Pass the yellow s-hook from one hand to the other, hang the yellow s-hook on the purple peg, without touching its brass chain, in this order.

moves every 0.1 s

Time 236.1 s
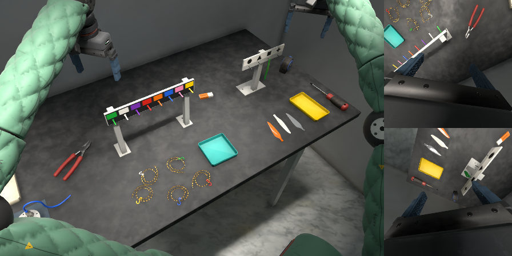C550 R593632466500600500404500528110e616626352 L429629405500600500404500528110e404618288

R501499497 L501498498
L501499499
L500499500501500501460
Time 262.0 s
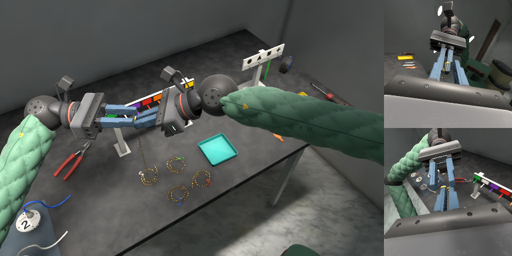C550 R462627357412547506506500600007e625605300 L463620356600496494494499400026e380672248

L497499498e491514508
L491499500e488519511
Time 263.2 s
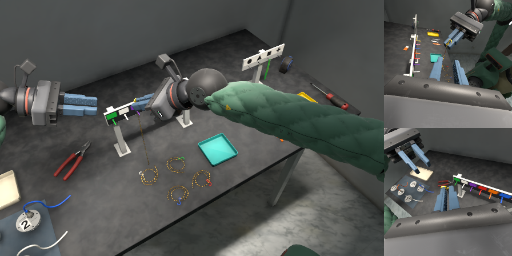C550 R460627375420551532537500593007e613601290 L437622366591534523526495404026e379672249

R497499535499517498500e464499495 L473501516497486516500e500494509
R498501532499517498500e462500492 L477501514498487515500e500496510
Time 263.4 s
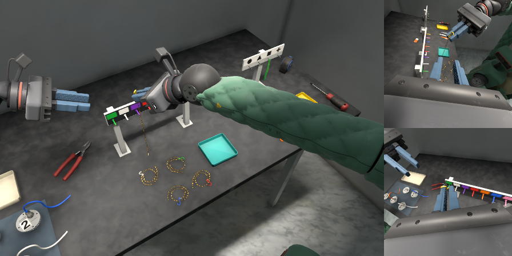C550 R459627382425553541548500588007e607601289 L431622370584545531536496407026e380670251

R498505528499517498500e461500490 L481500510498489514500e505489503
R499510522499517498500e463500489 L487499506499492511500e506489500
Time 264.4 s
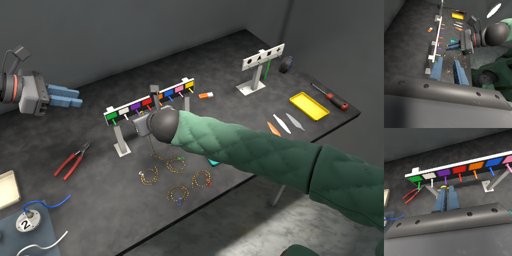C550 R458661393456558568584500554007e587602286 L425623373572558539548500412026e380668253

R499527503500503500500e490507515
R498517504e493507517
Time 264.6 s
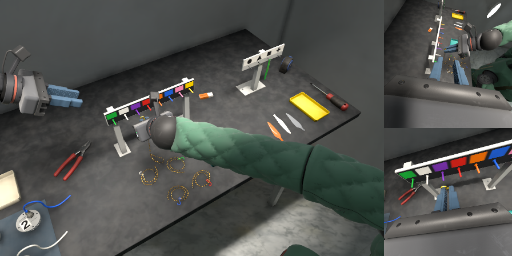C550 R458667394457558569585500553007e585603288 L425623373572558539548500412026e380668253

R497509504e495506517
R498502503e497505516
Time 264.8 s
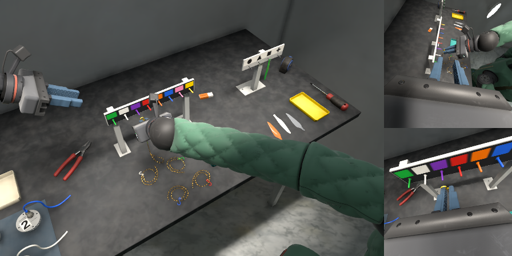C550 R457668395457558569585500553007e585604291 L425623373572558539548500412026e380668253

R499499502e499505515
hold
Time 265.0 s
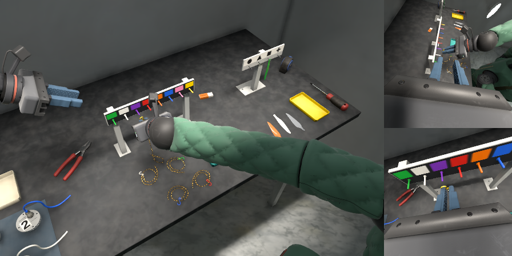C550 R457668395457559569585500553007e586605293 L425623373572557539548500412026e380668253

hold
hold
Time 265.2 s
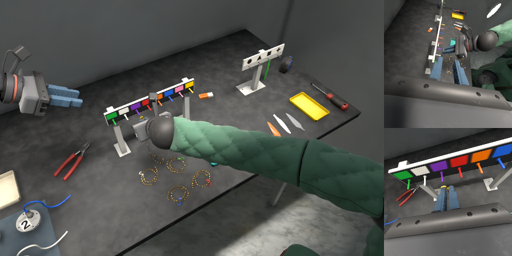C550 R457668395457559569585500553007e586605294 L425623373572558539548500412026e380668253

hold
hold
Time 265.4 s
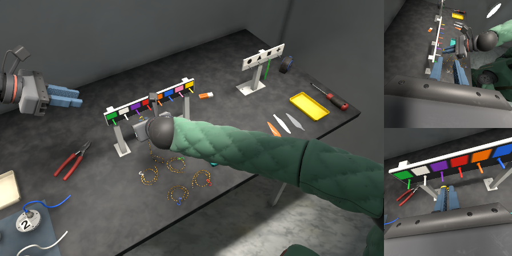C550 R457668395457559569585500553007e586605294 L425623373572557539548500412026e380668253

hold
hold
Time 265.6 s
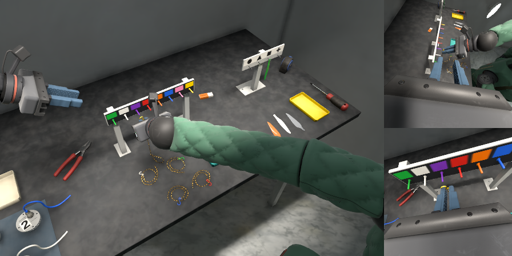C550 R457668395457559569585500553007e586605294 L425623373572557539548500412026e380668253

hold
hold
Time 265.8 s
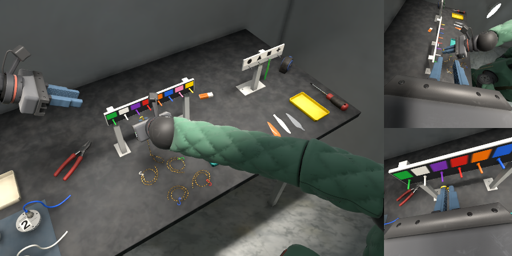C550 R457668395457559569585500553007e586605294 L425623373572557539548500412026e380668253

hold
hold
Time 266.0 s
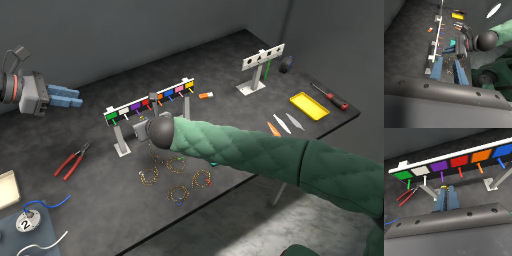C550 R457668395457559569585500553007e586605294 L425623373572557539548500412026e380668253

hold
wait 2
R500498500
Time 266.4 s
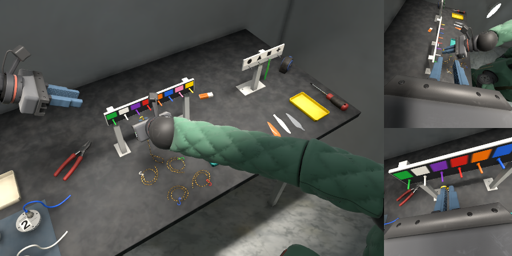C550 R457668395457559569585500553007e586605294 L425623373572557539548500412026e380668253

R499497501e498505513
R498497503e500507518
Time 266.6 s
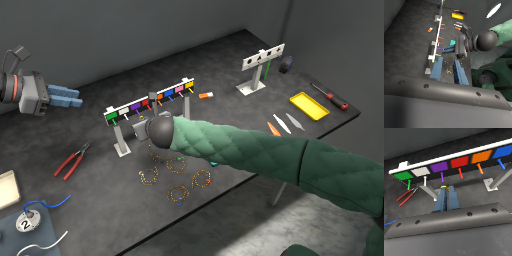C550 R456668396457559569585500553007e586605295 L425623373572557539548500412026e380668253

R498497504500501500500e499507518
R498497503e498507517
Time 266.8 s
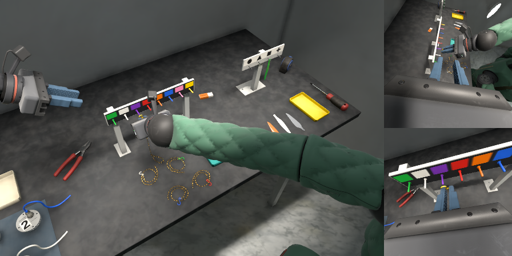C550 R456668397457559569585500553007e587606298 L425623373572558539548500412026e380668253

R498497502e499507517 L500498498
R498498503e499507518
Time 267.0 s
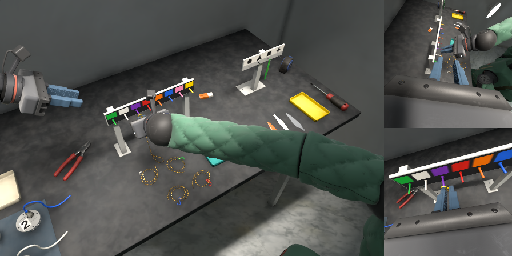C550 R455668397458559569585500552007e588607301 L425623373572557539548500412026e380668253

R498498504e498508518
R498500503e498508518
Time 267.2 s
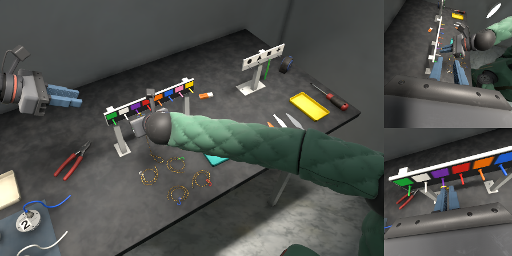C550 R455667399458559569585500552007e588608304 L425623373572557539548500412026e380668253

R498501502e498508517
R499501501e497506513
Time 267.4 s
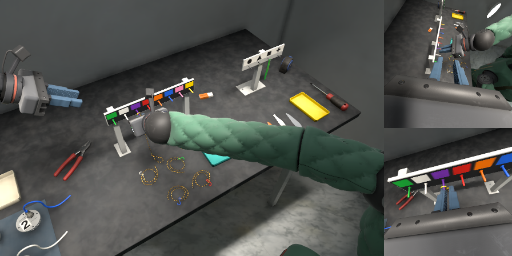C550 R454668399458559569585500552007e589609307 L425623373572557539548500412026e380668253

hold
hold
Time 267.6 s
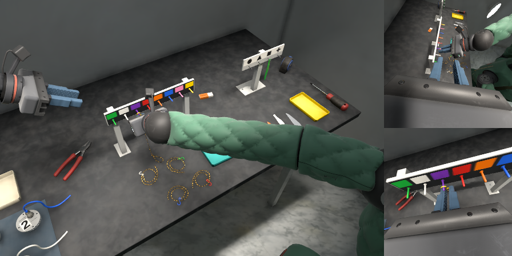C550 R454668400458559569585500552007e589610308 L425623373572558539548500412026e380668253

R500499498500500500522
hold
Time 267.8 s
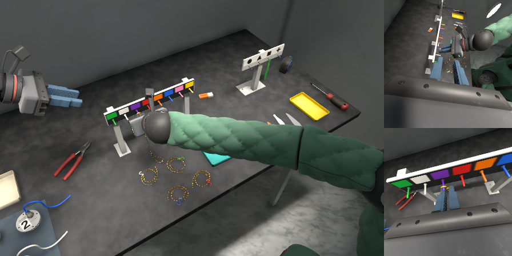C550 R454668400458559569585500552007e589610308 L425623373572557539548500412026e380668253

hold
R501498499
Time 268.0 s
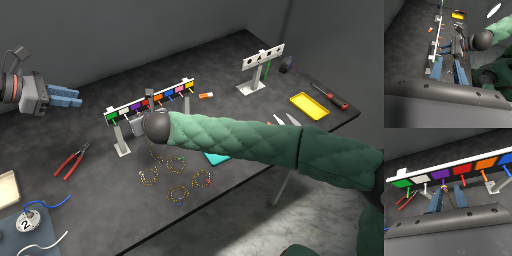C550 R454668400458559569585500552029e589610308 L425623373572557539548500412026e380668253

hold
R501498499
